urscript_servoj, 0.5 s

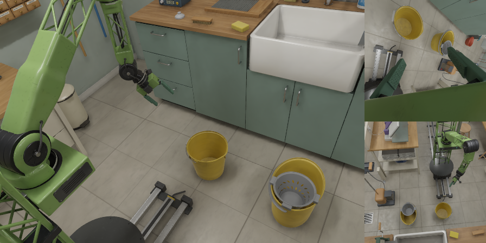R joints -9 54 131 54 -35 98, 723 -5 801, 34 -42 -84, 52 -67 54, 104. Torso joints 715. Base. Camera -73 -816 1682, 54 49 -69, 56 -82 -14
servoj([-0.1633, 0.9362, 2.2913, 0.9459, -0.6120, 1.7163])
rq_move(0)
set_torso([0.715])
set_base([0.000, 0.000, 0.0000])

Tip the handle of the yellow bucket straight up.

servoj([-0.1913, 1.1387, 2.1129, 1.0382, -0.6578, 1.7951])
set_base([0.000, 0.000, 0.0001])
